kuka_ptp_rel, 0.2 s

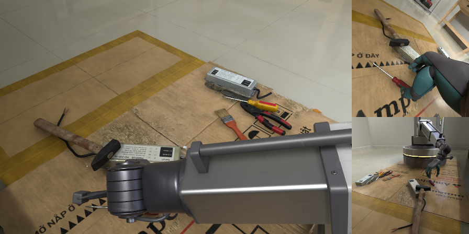R joints -33 69 141 139 64 -84, 637 252 90, 5 3 -100, 71 -71 1, 55, tips 15 12 122, 21 83 123, 4 83 123, -12 83 120, -28 84 106. Torso joints 10. Camera 325 434 655, 51 -53 -68, -72 -69 0

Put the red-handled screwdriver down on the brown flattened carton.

PTP_REL {A1 -0.12, A2 -0.32, A3 14.3, A4 0.85, A5 3.22, A6 3.12}
